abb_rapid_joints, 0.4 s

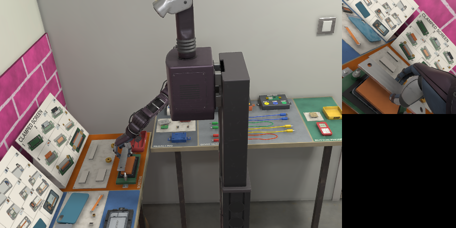R joints 10 46 -56 120 -1 -67 67, 369 -142 75, 1 0 -100, 100 1 1, 27, tips 13 19 104, 20 58 105, 5 59 105, -9 36 47, -18 35 42. Torso joints 837. Base. Camera 0 1174 1072, 9 -85 -51, -100 -6 -8
MoveAbsJ [9.8,46.0,-55.6,119.6,-1.2,-67.3,66.6], vmax, fine, tool0;
g_MoveTo 26.7;
Set_thumb [12.8,19.3,104.3];
Set_index [19.9,58.5,105.3];
Set_middle [5.4,58.7,105.1];
Set_ring [-8.9,35.9,46.8];
Set_little [-18.4,35.1,42.4];
Set_torso [836.7];
Set_base [0.0,0.0,0.0];

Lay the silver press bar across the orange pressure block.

MoveAbsJ [7.6,44.3,-56.5,120.3,-4.8,-68.9,68.1], vmax, fine, tool0;
g_MoveTo 11.7;
Set_thumb [14.6,42.0,97.3];
Set_index [19.0,46.9,102.2];
Set_middle [5.2,48.1,101.3];
Set_ring [-8.6,35.7,47.0];
Set_little [-18.1,35.1,42.4];
Set_base [-0.2,-0.1,0.0];
